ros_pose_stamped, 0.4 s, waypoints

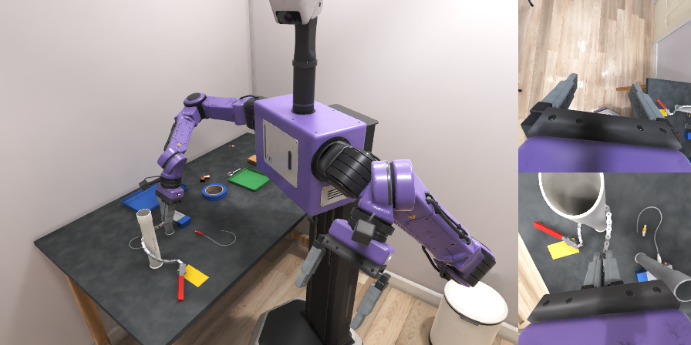R 453 -208 950, 26 8 -96, 33 -94 1, 9. L 313 480 1192, 59 10 -80, 34 -93 13, 94. Base. Camera 570 766 1642, -38 -78 -49, -89 45 -3
right_pose: {position: {x: 0.4526, y: -0.2082, z: 0.9504}, orientation: {x: -0.976, y: -0.166, z: -0.138, w: 0.019}}
right_gripper: {position: 0.0086}
left_pose: {position: {x: 0.3135, y: 0.4796, z: 1.1920}, orientation: {x: 0.932, y: 0.185, z: 0.313, w: 0.008}}
left_gripper: {position: 0.0940}
base: {forward: 0.0000, left: 0.0000, turn_left: 0.000}

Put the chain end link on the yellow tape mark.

right_pose: {position: {x: 0.4248, y: -0.0881, z: 0.8692}, orientation: {x: -0.971, y: 0.052, z: -0.235, w: -0.012}}
right_gripper: {position: 0.0000}
left_pose: {position: {x: 0.3135, y: 0.4797, z: 1.1922}, orientation: {x: 0.931, y: 0.185, z: 0.313, w: 0.008}}
